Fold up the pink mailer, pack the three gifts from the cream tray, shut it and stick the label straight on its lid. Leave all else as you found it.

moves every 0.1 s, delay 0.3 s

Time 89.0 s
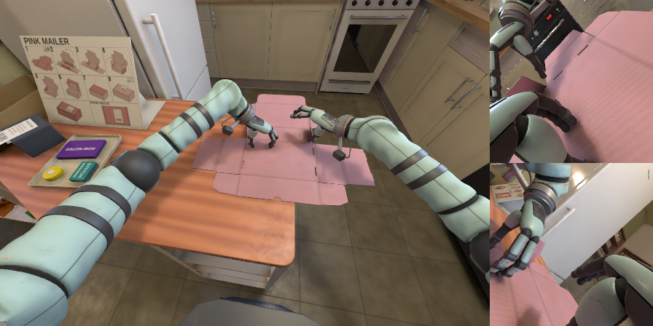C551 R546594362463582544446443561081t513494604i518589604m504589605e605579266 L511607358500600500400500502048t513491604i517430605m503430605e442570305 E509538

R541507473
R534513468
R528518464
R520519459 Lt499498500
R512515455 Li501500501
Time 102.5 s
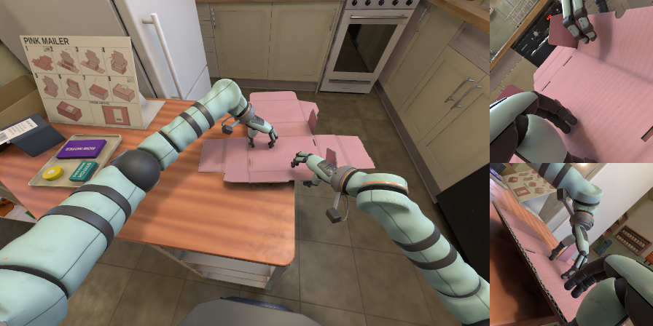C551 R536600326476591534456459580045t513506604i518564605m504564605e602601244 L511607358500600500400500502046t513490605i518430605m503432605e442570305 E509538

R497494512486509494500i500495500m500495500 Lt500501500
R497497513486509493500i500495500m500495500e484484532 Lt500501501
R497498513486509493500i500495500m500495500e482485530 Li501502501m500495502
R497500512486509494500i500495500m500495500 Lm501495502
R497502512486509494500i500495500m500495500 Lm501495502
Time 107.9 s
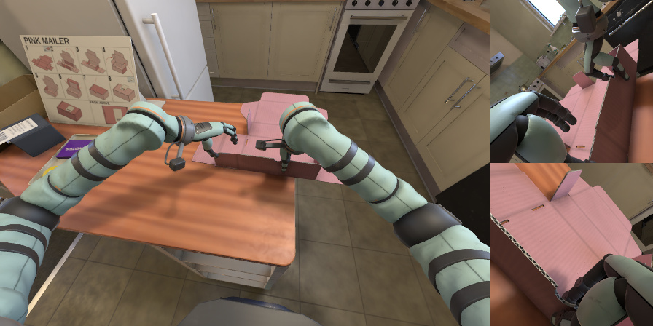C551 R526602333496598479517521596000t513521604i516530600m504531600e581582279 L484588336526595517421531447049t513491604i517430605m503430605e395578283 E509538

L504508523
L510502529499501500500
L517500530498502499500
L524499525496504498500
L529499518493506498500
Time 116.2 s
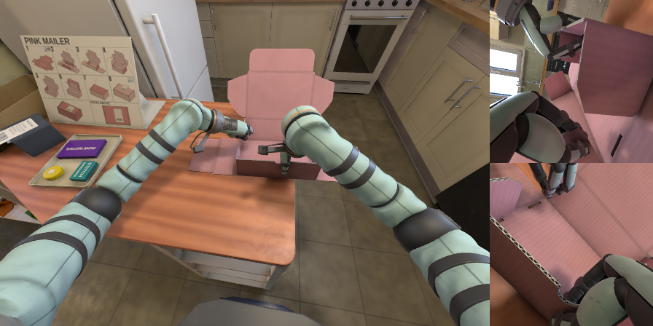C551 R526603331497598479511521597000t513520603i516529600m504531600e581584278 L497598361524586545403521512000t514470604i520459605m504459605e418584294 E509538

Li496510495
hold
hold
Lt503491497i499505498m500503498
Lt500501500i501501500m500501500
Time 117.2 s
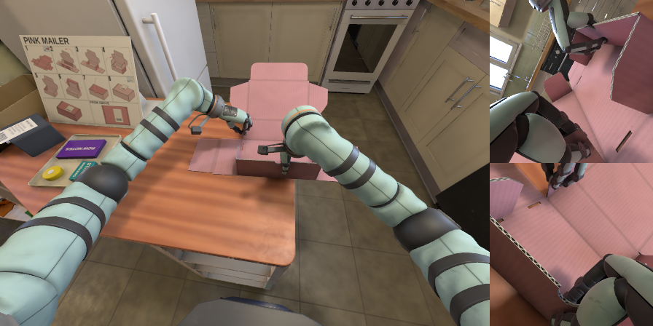C551 R526603331497598479511521597000t513521603i516529600m504531600e581584278 L497597364522594526403520510001t514473604i519459605m505458605e424575300 E509538

Lt499508500i500486500m500488500
Lt499505500i499486500m499490500
Lt499501500i498493499
Lt499498500
hold
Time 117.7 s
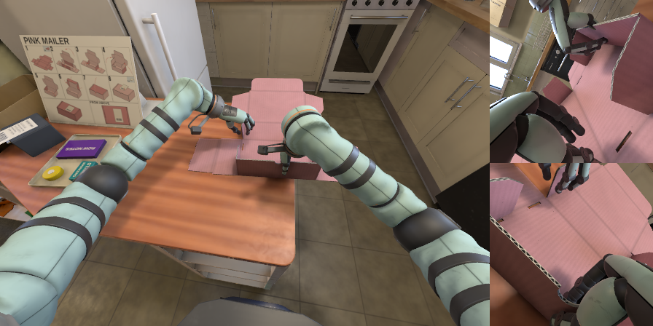C551 R526603331497598479511521597000t513521603i516529600m504531600e581584278 L497596364522594526403520510020t514479604i520447606m505447605e424575300 E509538

L500498502499500500500
L499496505497500500500
L499494507496501500500
L499493507495501501500
L499494505496500501500
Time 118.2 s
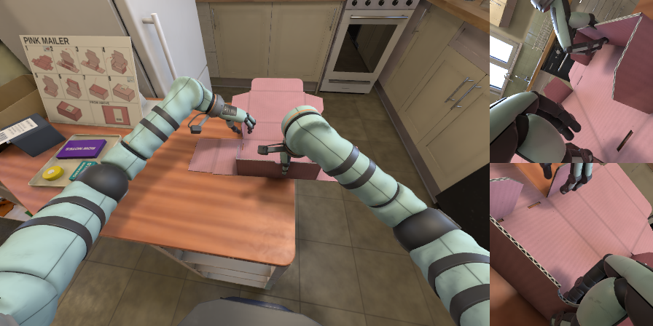C551 R526603331497598479511521597000t513521603i516529600m504531600e581584278 L496596364523594524403521510022t513478605i518443605m504444605e424575300 E509538

hold
L500500500500500500500
L500500500
hold
hold
hold
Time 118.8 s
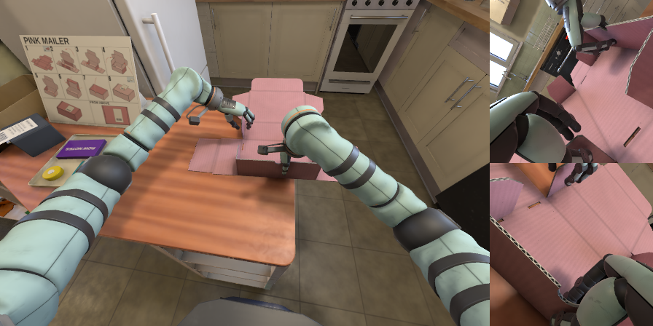C551 R526603331497598479511521597000t513521603i516529600m504531600e581584278 L496594367522596519403521510022t513478605i518443605m504444605e427571303 E509538

hold
hold
L501500510
L502500518
L502499513
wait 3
Lt500497500i500503500m500503500
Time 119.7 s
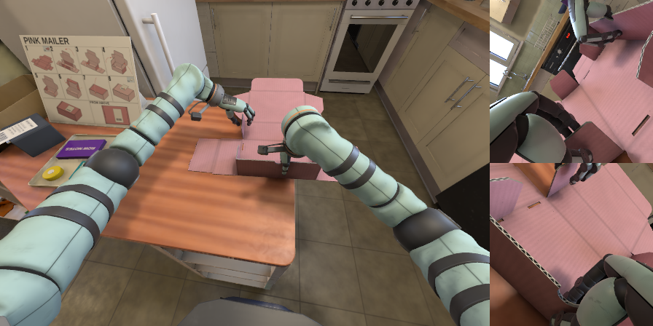C551 R526603331497598479511521597000t513520603i516529600m504531600e581584278 L496594372522596518403521510022t513478605i518443605m504444605e432568305 E509538

Lt500495500i500505500m500505500
Lt500495500i500505500m500505500
Lt500495500i500505500m500505500
Lt500496500i500505500m500505500
Lt500496500i500506500m500505500
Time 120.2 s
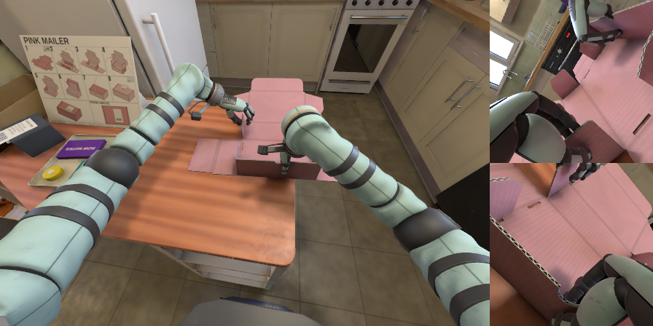C551 R526603331497598479511521597000t513521603i516529600m504531600e581584278 L496594372522596519403521510014t513474605i518447605m504448605e432568305 E509538

Lt500495500i500506500m500505500
Lt499495500i500506500m500505500
Lt499495500i500505500m500505500
Lt500494498i500505498m500502499
Lt502480491i499513494m500506496
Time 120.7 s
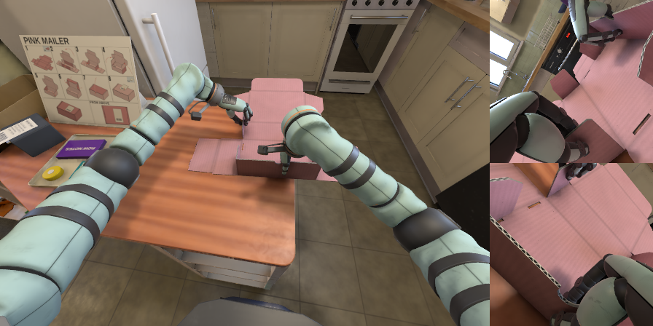C551 R526603331497598479511521597000t513521603i516529600m504531600e581584278 L496594372522596519403521510002t513469605i518454606m504454606e432568305 E509538

Lt505469482i498519488m501510493
Lt506465479i497519488
Lt506464479i497520488m500512494
Lt505466480i497523487
hold
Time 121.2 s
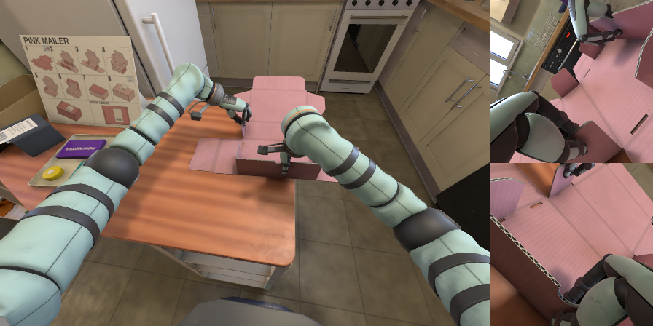C551 R526603331497598479512521597000t513521603i516529600m504531600e581584278 L496594372522596519403521509000t513466604i518458605m506456605e432568305 E509538

Lm499514492
hold
hold
hold
L500499493
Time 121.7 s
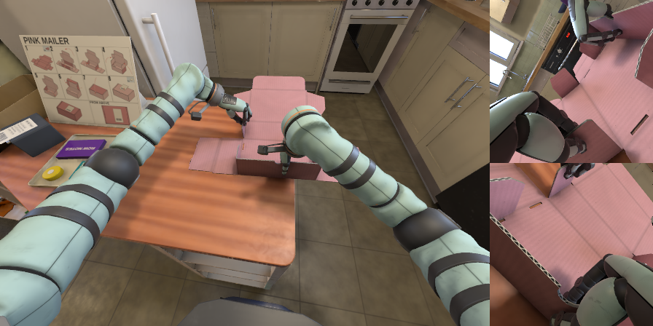C551 R526603331497598479512521597000t513521603i516529600m504531600e581584278 L496594372522596519403521510000t512466604i518457605m503456605e432568305 E509538

L499499487
L499501485t508466480m501513493
L499503484501500500500
L499505484503499499500
L500507484505499499500
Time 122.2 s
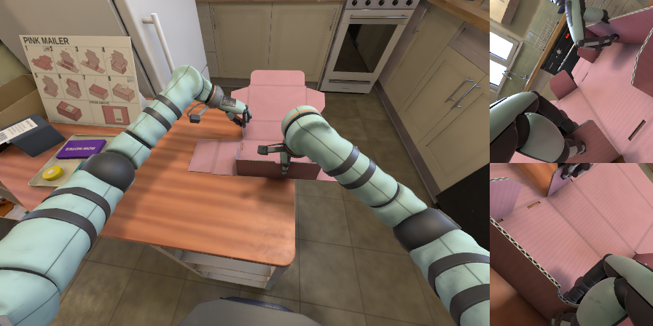C551 R526603331497598479511521597000t513521603i516529600m504531601e581584278 L496594367522596519403521509000t511466604i518457605m503456605e427571303 E509538

L500510485508499499500m499514492
L500512485511498499500
L499514486514497499500
L500515486516497499500
L500517487516497498500
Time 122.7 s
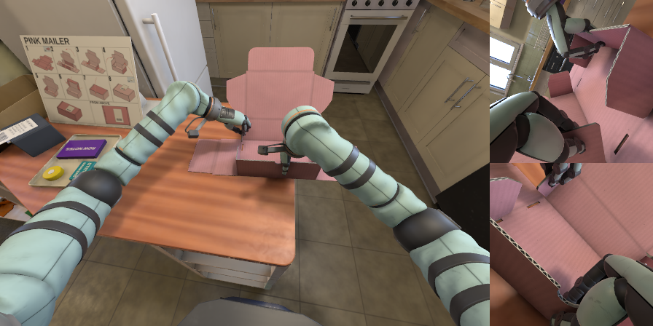C551 R526603331497598479511521597000t513521603i516529600m504531601e581584278 L495596361523592532403521509000t511465604i518457606m505456605e420577298 E509538

L500516490514497498500
L500511494508498499500t510467481i497525486
hold
L501504501
hold
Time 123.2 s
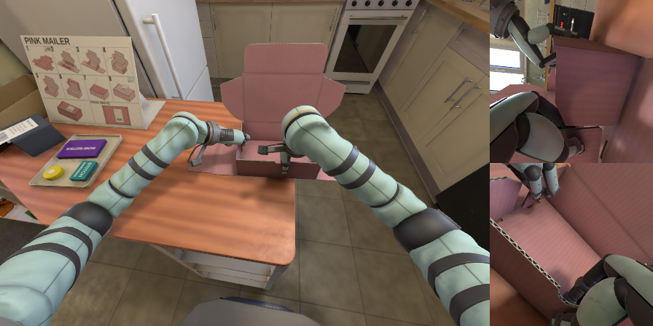C551 R526603331497598479511521597000t513521603i516529600m504531601e581584278 L494601355522578558403521509000t510465604i518457606m504456606e412590287 E509538

hold
L504504501500500501500t511467480
L508504502501499501500
L510504502502497500500
L510504500502495500500
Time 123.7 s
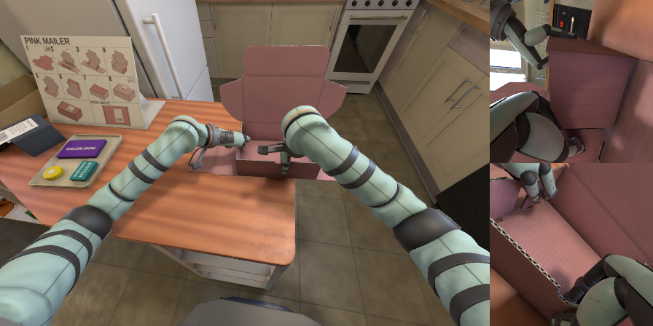C551 R526603331497598479511521597000t513521603i516529600m504531601e581584278 L495602355522577560403521509000t511465604i518457606m504456605e413591285 E509538

L509504499503494500500
L508504499503494499500
L506505499502496499500
R501499500 L501500500500500500500
hold
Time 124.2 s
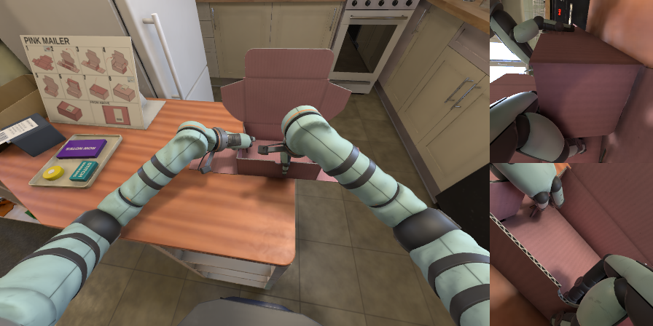C551 R526603331497598479512521597000t513521603i516529600m504531601e581584278 L498602355517574565402520502000t512466604i518457606m504456605e416595284 E509538

L501500500
hold
hold
Lt511467480
L501502499
L501506499
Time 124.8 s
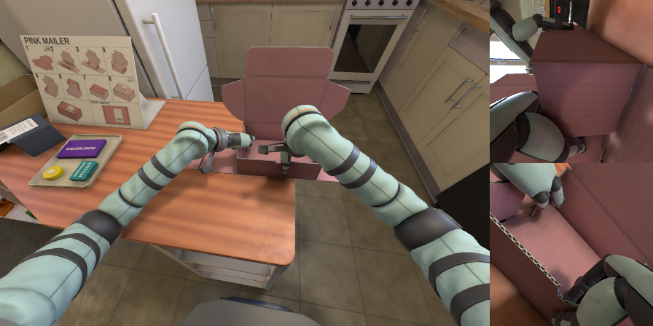C551 R526602331497598479512521597000t513521603i516530600m504532601e581583278 L498602355516574566402520502000t512466604i518457606m504456605e416595284 E509538

L502508499
L501508498
hold
R499499499 L499499499500500500500
Rt503531487i498487491m501494496
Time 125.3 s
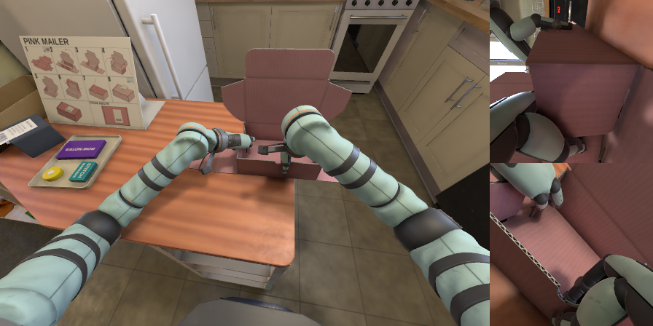C551 R526603331497598479512521597000t513521603i516530600m504532601e581584278 L498603355516573566402520502000t512466604i518457606m504456605e416595283 E509538

R499499500
hold
hold
R499497501t501517495i499493495m500497498
R499495500t500501500i500500499m500500499 Lt512467479
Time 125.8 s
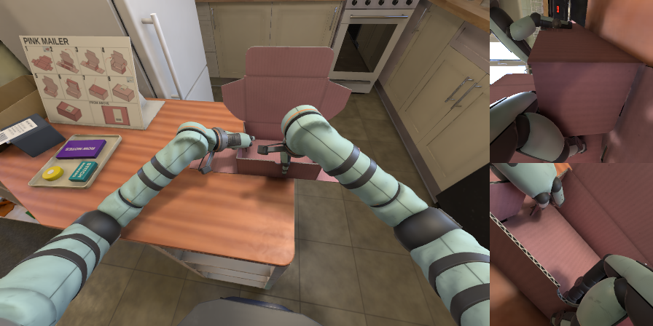C551 R525602330497598479512521597000t513522603i516530601m504532601e580583278 L497602355516573567402519502000t512466604i518457606m504456606e415595283 E509538

R499494500t500499500i500501500m500501500
R499491500501499500500t500499500i500501501m500502500
R499477499506495500500t500499499i500502501m500503500
R499463498510490499500t500499499i500502501m500503500
R499458501512489499500t500494500i501517503m499515502
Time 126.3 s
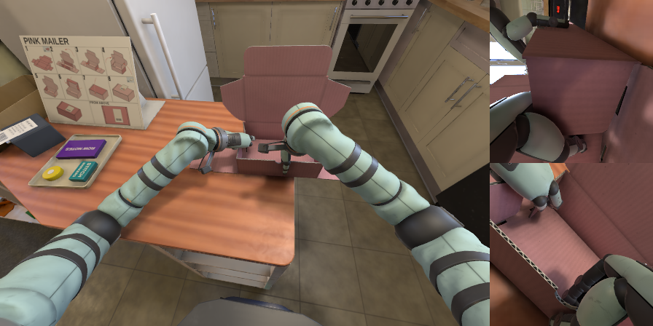C551 R526600331497598480511520597001t513519604i517532601m504533601e581582278 L498602355516573567402519502000t513465604i518457606m504456606e415595283 E509538

R499458506514489500500t500490501i501528504m499524504e502492503
R499459511515489501500t500486501i501531503m499526503
R498460515515490502500t500485501i500523501m500524502
R498463518515491502500t500488501i500517500m500517501 L500502500t511467480i497526485m500515491
R497466521516491502500t500494500m500512500
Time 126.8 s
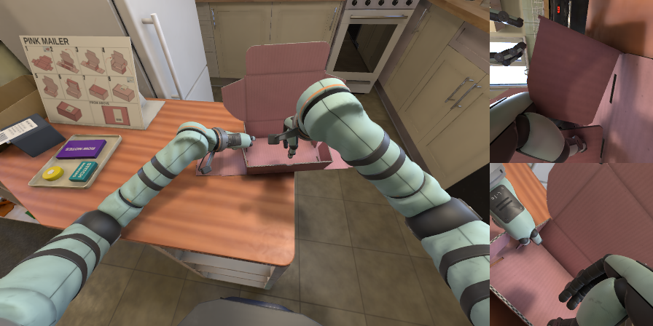C551 R526578334499600505491495599034t512509604i518557606m503556605e584576281 L498602355516573567402520502000t513465604i518457606m504456606e416595283 E509538

R497475526516491503500t501500500m500506500
R498485531516492503500t500503500
R499494535514493503500t500504500
R500500536512494504500t500504500
R503505536510496503500
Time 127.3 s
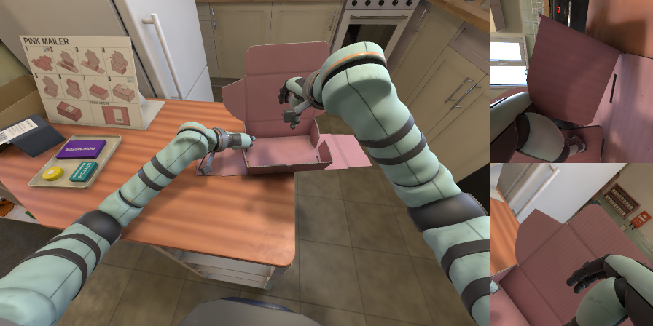C551 R524562348491594533476466591061t513500605i518574606m503574605e584574282 L498602355516573567402520502000t513465604i518457606m504456606e416595283 E509538

R505508535508497503500t500502500
R505509535506497503500
R505508532506498502500
R503505519
R501502506501500501500
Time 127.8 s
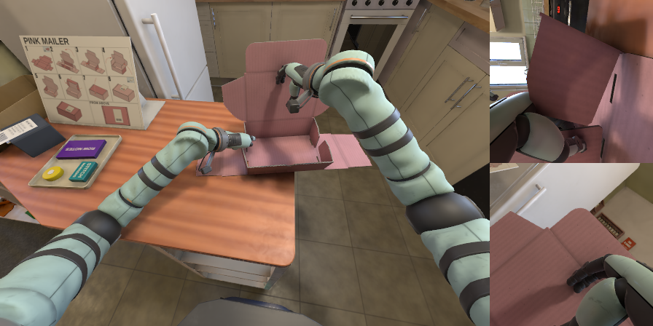C551 R525564366484587546471451582058t513504605i518574606m504574605e584575281 L498602355516573567402520502000t513465604i518457606m504456606e416595283 E509538

hold
hold
hold
hold
hold
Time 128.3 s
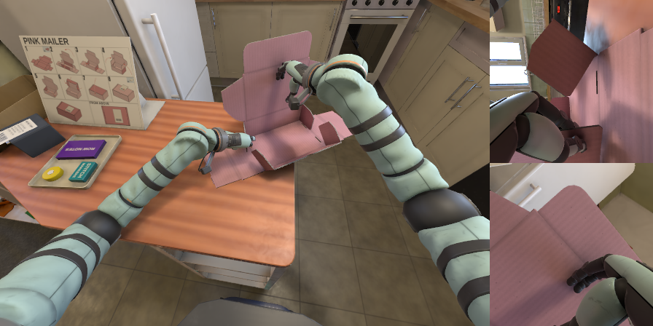C551 R526565374482585550470447580057t513504605i518574606m503574605e582574282 L498602355516573567402520502000t513465604i518457606m504456606e416595283 E509538

R499499499
hold
R499499499
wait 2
R511504482499497500500t500504500i500496500m500494500
R523510465498495499500t500510500i500491500m500489500 Lt513467480m500516490
R527515460499495499500t500511500i500490500m500488500
R526517460499495500500t500510500i500494500m500495500
R524519460499496500500t500503500i500495500m500497500
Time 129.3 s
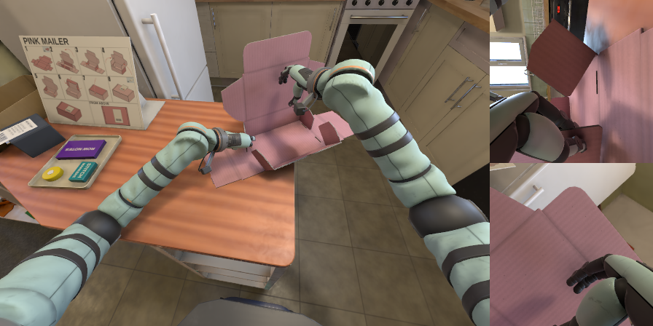C551 R531568366480585548467448579049t513507605i518570606m503569605e589578277 L498602355516573567402519502000t513465604i518457606m504456606e415595283 E509538

R523521461500497500500t500503500
R522523463t500504499i500494499m500497499
R519525466501498501500t500501500i500499500m500499500
R514528474
R509529482t500499500
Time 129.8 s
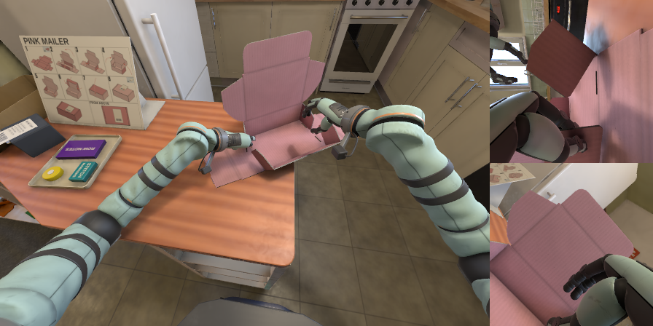C551 R545579345478585547463448577032t513517605i518561606m503562605e606588257 L498602355516573567402519502000t513466604i518457606m504456605e415595283 E509538

R504518491i500501500
hold
hold
hold
hold
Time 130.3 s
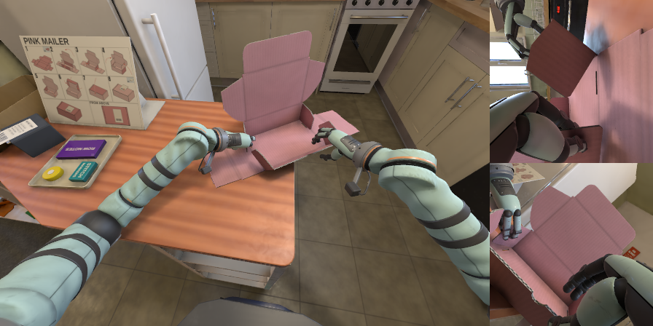C551 R549590337476584548462446576032t513517604i518561606m503561605e610593244 L498602355516573567402519502000t514466604i518457606m504456605e415595283 E509538

R498504502
R497510506501500500500
R495514510
R492516513499500500500
R492517516498500499500
R492517515498500499500
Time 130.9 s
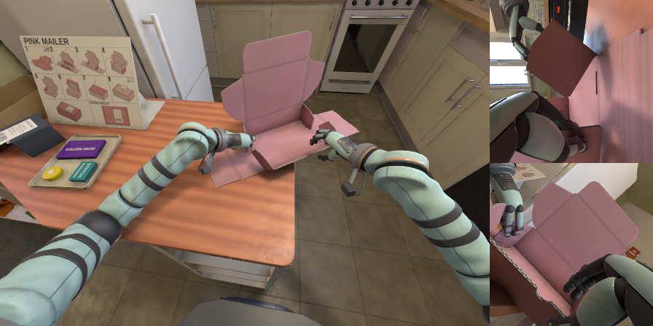C551 R549594339476584548462446575032t513517604i518562606m503561605e609594244 L498602355516573567402519502000t514466604i518457606m504456605e416595283 E509538

R495509509
R498502503
R499499500
hold
Rt500503500i500496500m500497500
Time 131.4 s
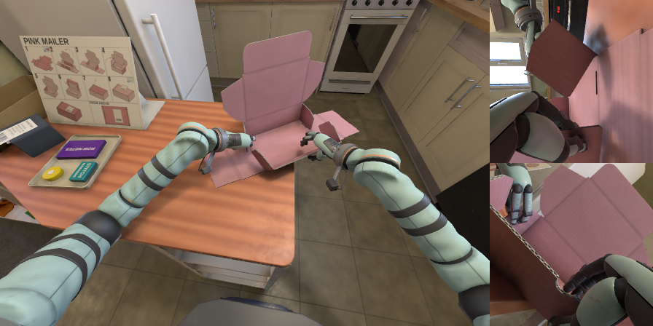C551 R545601346477586546462448577032t513517604i518562606m503561605e603597249 L498602355516573567402519502000t514466604i518457606m504456605e416595283 E509538

Rt500505500i500494500m500495500
Ri500494500m500495500
Rt500504500i500494500m500495500
Rt500504500i500494500m500495500
Rt500504500i500494500m500495500
Rt500499500i500494500m500494500
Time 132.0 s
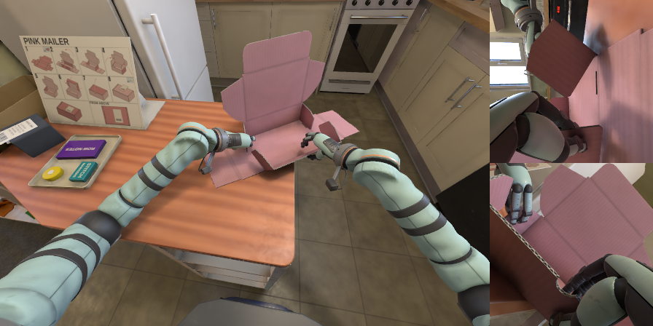C551 R545601346477586546462448577022t513521604i518555606m504556605e603597249 L498602355516573567402519502000t514466604i518457606m504456605e416595283 E509538

Ri500494500m500494500
Ri500493500m500494500 Lt511468480
Ri500494500m500494500
Ri500495499m500494500
Rt500511498i499492497m500497498
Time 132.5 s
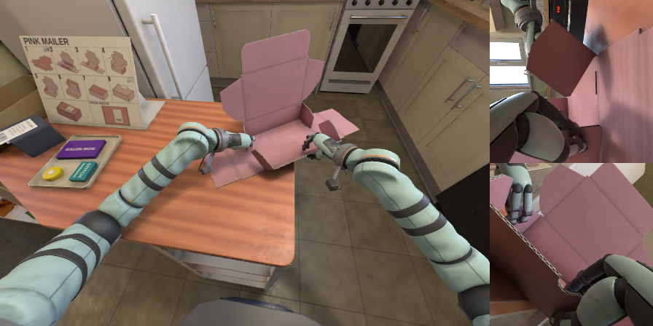C551 R545601346477586546462448577013t513522605i518547606m504548606e603597249 L498602355516573567402519502000t514466604i518457606m504456605e415595283 E509538

Rt500504500i500499500m500498500
Rt500503500m500499500
Rt501511497i500493497m500496498
Rt503524490i498484492m501492495
Rt504531483i497479487m501489493 L499501500498500499500
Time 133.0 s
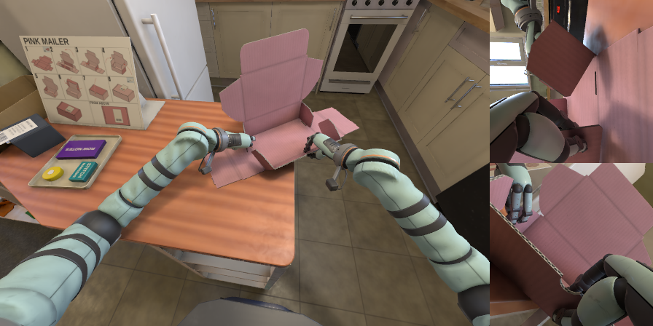C551 R545601346477586546462448577003t513526604i517541605m504542605e603597249 L498602355516573567402519502000t514466604i518457606m504456605e415595283 E509538

Rt504529485m500491495 L498497503493500497500
Rt504530485i497479488m500490495 L496493507487500494500
L495492508484500493500
Rt504530484i497479487 L495492509484500493500
L495493510485500493500
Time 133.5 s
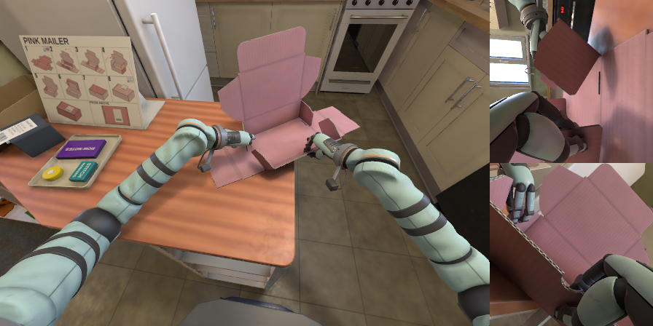C551 R545601346477586546462448577000t513529603i518539604m505539604e603597249 L497601356519578559403524500000t514466604i518457606m504456605e415592285 E509538

L495493510485500493500
L494494510484500493500
R500499499 L495495510485499493500
L497497506491499496500
Lt510468481
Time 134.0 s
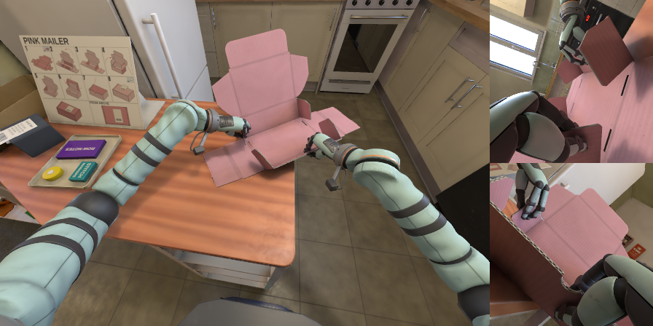C551 R545601346477586546462448577000t513529603i517538604m503539604e603597249 L496597360530588537406535493000t514466604i518457606m504456605e416586290 E509538

hold
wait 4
R501498499
hold
hold
hold
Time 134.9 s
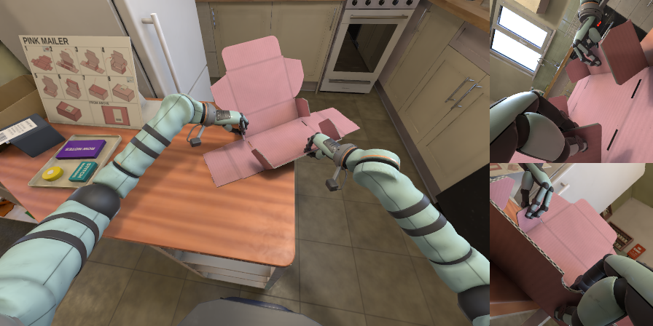C551 R545601345477586546462448577000t513529603i517538604m503539604e603597249 L495596362534590528408538489000t514466604i518457606m504456605e417583293 E509538

Lt505483493i499514494m500508496
Lt500501500i500501500m500501500
Li501499500m500499500
Lt501501500i502499500m500498500
Lt501501499i501496500m500498499
Lt501501500i500496500m500497500
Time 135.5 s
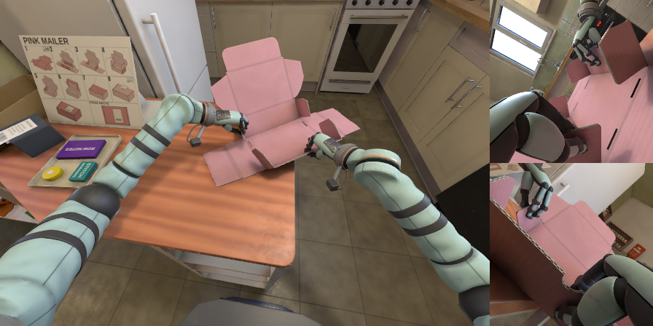C551 R546601345477586546462448577000t513529603i517538604m503539604e604597249 L495596362534590528408538488000t513467605i516456606m504456606e417583293 E509538

L500499499t501507499i500488499m500492499
Lt500514500i500481498m500487500
Lt499518500i501479498m500484500
Lt499517500i501482499m499484500
Lt499510500m499488500
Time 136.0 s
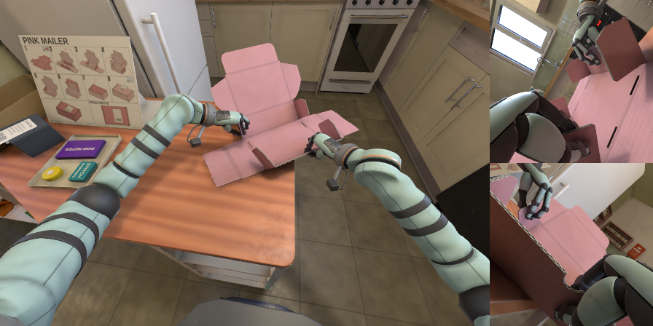C551 R546601345477586546462448577000t513529603i517538604m503539604e604596248 L494596362534590528408538488015t514475604i517448606m504447605e417583293 E509538

hold
Li500499501
hold
hold
hold
